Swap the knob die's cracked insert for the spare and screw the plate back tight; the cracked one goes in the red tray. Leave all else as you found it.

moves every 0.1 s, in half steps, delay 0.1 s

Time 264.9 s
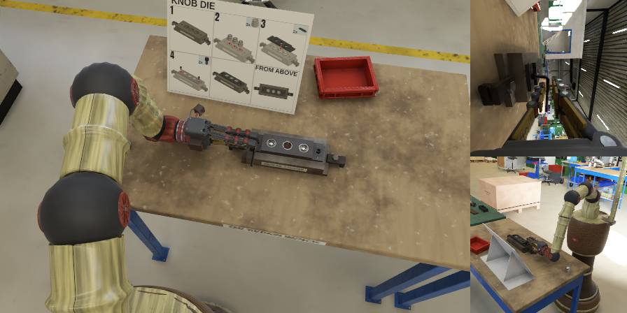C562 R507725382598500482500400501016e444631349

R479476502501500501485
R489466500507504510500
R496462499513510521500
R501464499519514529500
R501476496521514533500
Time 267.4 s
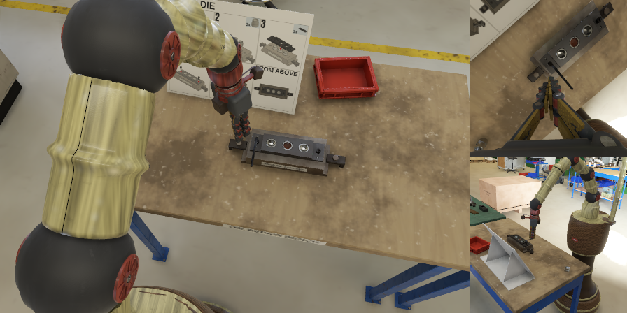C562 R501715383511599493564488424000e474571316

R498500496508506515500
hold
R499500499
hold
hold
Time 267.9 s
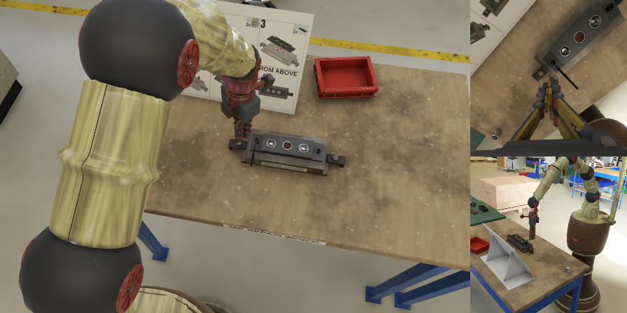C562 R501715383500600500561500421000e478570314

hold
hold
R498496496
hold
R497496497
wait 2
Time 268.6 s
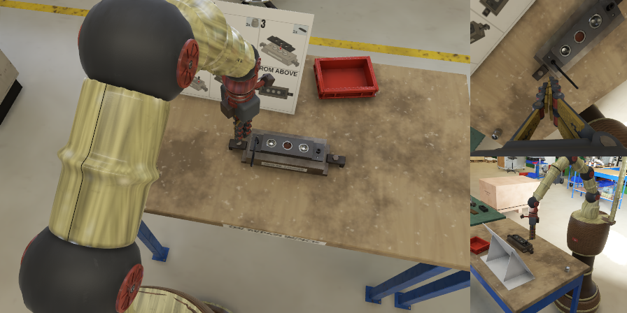C562 R501715383500600500561500421000e478570314

R500498497
R501510496
R503530494
R504542493
R503538494
R507524487
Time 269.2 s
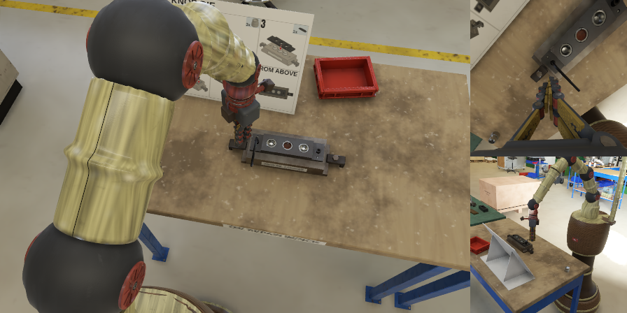C562 R501721382500600500561500421000e479573316

R513512477501500499500
R524502468
R534498466
R550498473500504500500
R566498482500512500500
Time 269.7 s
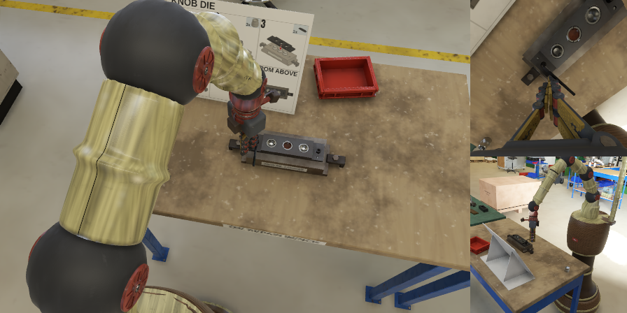C562 R506724377500600500561500421000e482574315

R575496510500520500500
R575496540500528500500
R556498569499534499500
R526498587499536499500
R483498588500536497500
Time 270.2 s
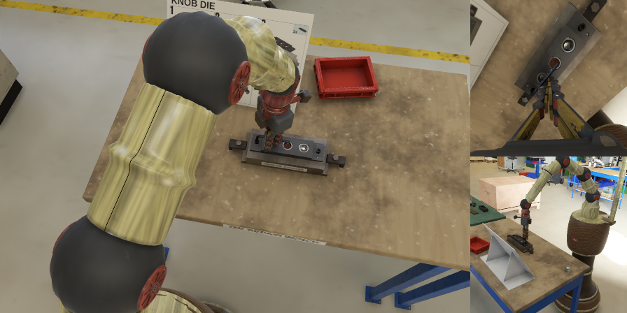C562 R523724383499600500546500411000e491579318

R444494574501536499500
R416494540501534499500
R405494505501534499500
R414496463501536499500
R435496429503536500500
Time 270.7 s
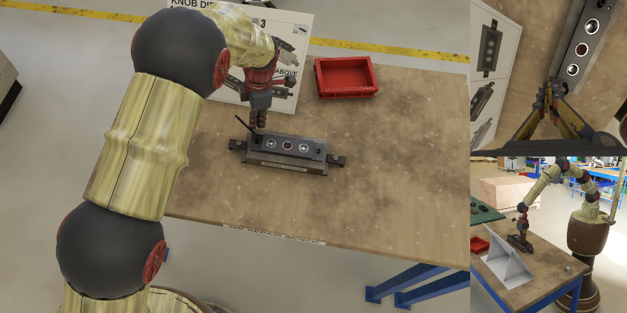C562 R510724397500600499516499401000e484583325

R473496409501536501500
R512496405500534503500
R553498423499534501500
R580498452499536501500
R592498493499536501500
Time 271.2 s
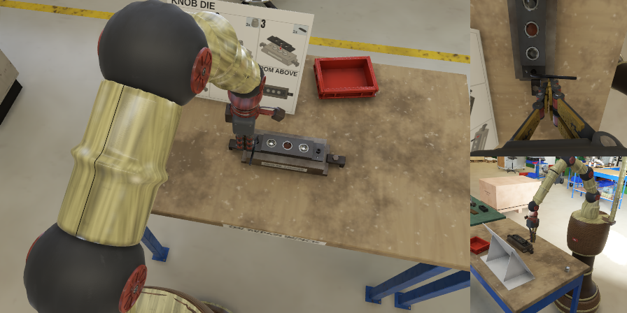C562 R506724378500600501486501401000e482574315

R587498532499536499500
R563496564499534499500
R528496587499534499500
R489496588500534500500
R449496575501536499500
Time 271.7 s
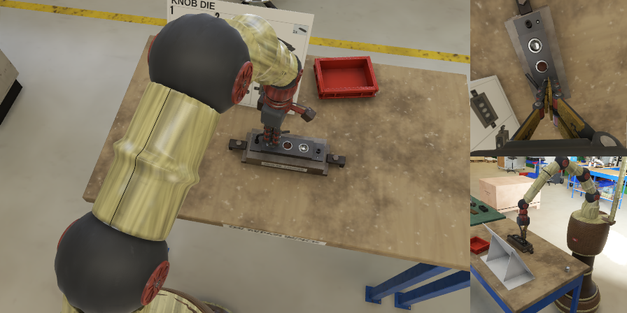C562 R523724387499600499456499410000e492581320

R419496545501536499500
R404494509501536499500
R413496468501536499500
R433496432501536499500
R469496411501534501500
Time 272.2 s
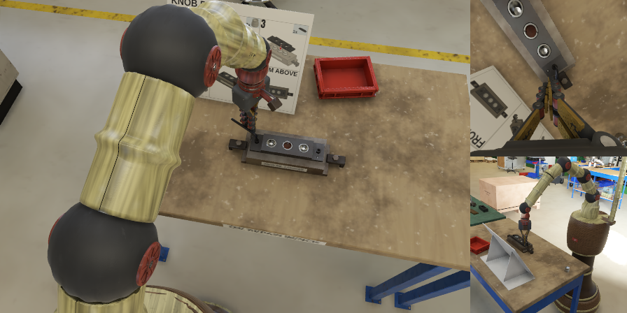C562 R506724395500600500430500428000e482581324

R510496405500534503500
R550496420499536501500
R579498448499536501500
R590498488499534501500
R590498527499534501500
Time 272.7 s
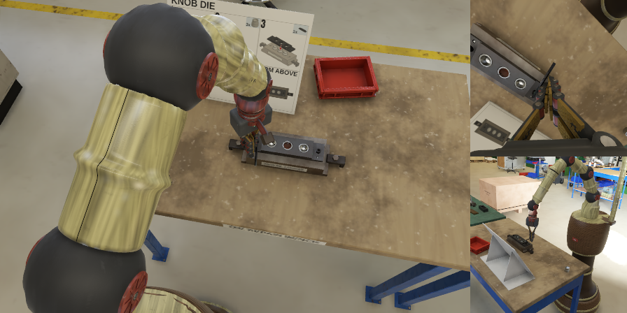C562 R510724376500600501412500453000e484574314

R566498561499536499500
R534496584499536499500
R490496589500534497500
R453496579500534497500
R442496553501528499500
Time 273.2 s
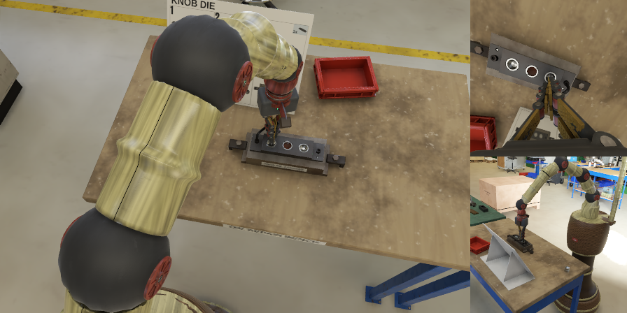C562 R523724391499600499402499482000e491583321

R464494524
hold
hold
hold
R499498499
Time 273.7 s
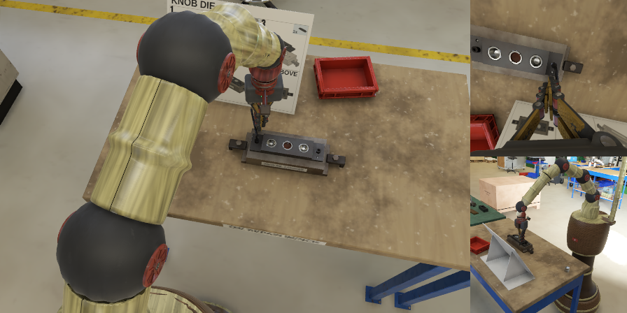C562 R516724398500600500400500494000e487585325

hold
R499498499
R497498500
hold
hold
hold
